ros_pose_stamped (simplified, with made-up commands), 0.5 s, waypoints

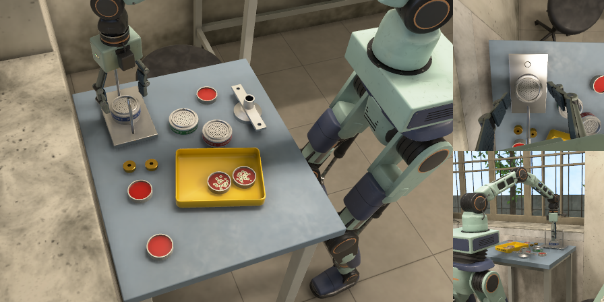R 653 -172 75, 0 -1 -100, -95 -32 0, 92. Base. Camera 733 699 929, -24 -58 -78, -95 32 5
pose: {position: {x: 0.6533, y: -0.1719, z: 0.0753}, orientation: {x: 0.811, y: -0.585, z: 0.004, w: 0.002}}
gripper: {position: 0.0920}
base: {forward: 0.0000, left: 0.0000, turn_left: 0.000}

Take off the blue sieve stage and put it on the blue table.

pose: {position: {x: 0.6537, y: -0.1731, z: 0.0516}, orientation: {x: 0.811, y: -0.585, z: 0.004, w: 0.002}}
base: {forward: -0.0001, left: 0.0001, turn_left: 0.000}
